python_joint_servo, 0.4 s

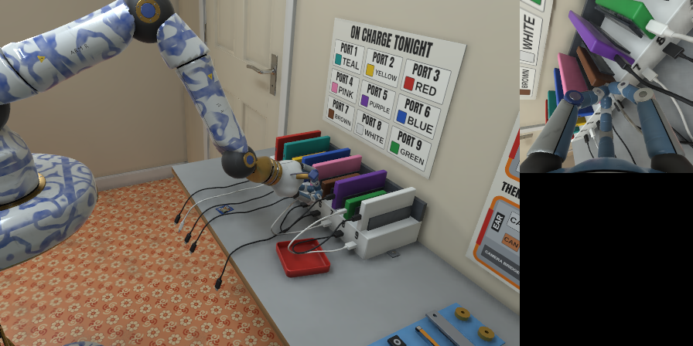R joints 1 60 -19 100 -29 -45 -151, 721 -116 877, 86 4 -50, -50 -1 -87, 1, tips 0 -3 145, 11 5 146, -9 5 147. Torso joints 578. Base. Camera 198 -784 1367, 42 77 -47, 89 -46 4
arm.servo_j([0.021, 1.042, -0.331, 1.740, -0.500, -0.785, -2.627])
arm.gripper.move(0.001)
arm.move_thumb(0.000, -0.003, 0.145)
arm.move_index(0.011, 0.005, 0.146)
arm.move_middle(-0.009, 0.005, 0.147)
torso.move(0.578)
base.move(0.000, 0.000, 0.000)

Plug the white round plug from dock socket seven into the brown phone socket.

arm.servo_j([0.021, 1.046, -0.331, 1.735, -0.499, -0.786, -2.626])
arm.gripper.move(0.013)
arm.move_thumb(0.000, 0.010, 0.137)
arm.move_index(-0.013, -0.006, 0.130)
arm.move_middle(0.017, -0.008, 0.128)
